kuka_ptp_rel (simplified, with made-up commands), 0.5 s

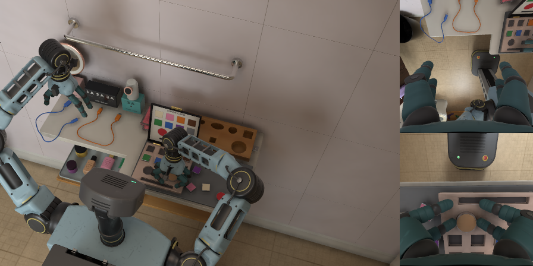R joints 118 20 -114 99 -55 78 154, 398 -41 21, -19 -1 -98, -5 100 0, 38, tips 19 -27 112, 19 27 111, -19 25 111, -19 -25 111. L joints -16 136 48 81 -46 116 -63, 392 309 321, 0 0 -100, 0 -100 0, 112, tips 19 66 131, 19 -66 131, -19 -66 131, -19 66 131. Torso joints 508. Base. Camera -403 -338 1525, 57 15 -81, 32 -94 6

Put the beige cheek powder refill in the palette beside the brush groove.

R: PTP_REL {A1 -0.14, A2 -0.87, A3 1.13, A4 -3.22, A5 2.79, A6 3.74, A7 -1.58}
R: GRIP(42.3)
R: SET_thumb({thumb_x 0.0, thumb_y -1.8, thumb_z 1.9})
R: SET_index({index_x 0.0, index_y 2.4, index_z 1.9})
R: SET_middle({middle_x 0.0, middle_y 5.2, middle_z 2.4})
R: SET_ring({ring_x 0.0, ring_y -5.8, ring_z 3.0})
